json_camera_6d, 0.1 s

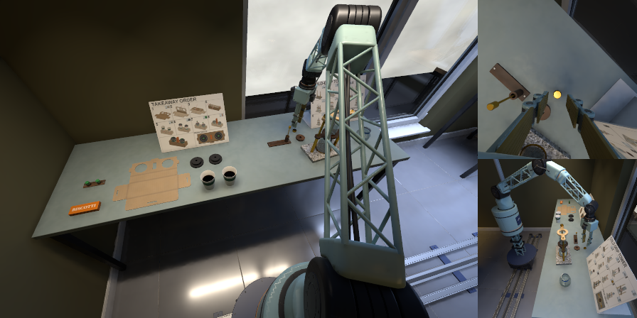R 378 -246 1235, 0 66 75, 65 -57 51, 50. Base. Camera 848, 0 -66 -75
{"arm": {"position": [0.378, -0.246, 1.235], "rotation": [-0.763, -0.484, 0.427, 0.646, -0.571, 0.506], "gripper": 0.050}, "base": [0.000, 0.000, 0.000]}

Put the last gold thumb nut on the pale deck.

{"arm": {"position": [0.379, -0.226, 1.256], "rotation": [-0.763, -0.485, 0.426, 0.646, -0.572, 0.505], "gripper": 0.050}, "base": [0.000, 0.000, 0.000]}
